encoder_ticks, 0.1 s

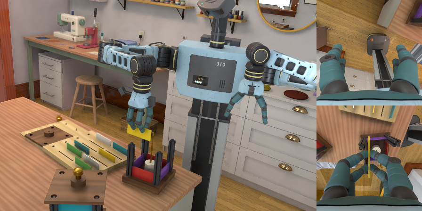R joints 100 40 -91 90 -82 95 65, 511 -177 217, -1 0 -100, -97 25 1, 0, tips 19 -7 130, 19 6 131, -19 6 130, -19 -7 130. L joints 101 53 -76 122 -72 105 -18, 370 169 277, 0 0 -100, 0 -100 0, 112, tips 19 66 131, 19 -66 131, -19 -66 131, -19 66 131. Torso joints 721. Base. Camera 1513 147 712, -90 -24 -36, -28 96 8
3186,2507,1007,3075,1114,3129,2783,0,19,-7,130,19,6,131,-19,6,130,-19,-7,130,3196,2650,1179,3437,1227,3244,1847,112,19,66,131,19,-66,131,-19,-66,131,-19,66,131,721,0,0,2048

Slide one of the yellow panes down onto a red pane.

3181,2418,1010,2980,1105,3125,2740,0,19,11,119,19,-23,111,-19,-22,112,-19,20,112,3196,2650,1180,3438,1227,3244,1847,112,19,66,131,19,-66,131,-19,-66,131,-19,66,131,721,0,0,2048
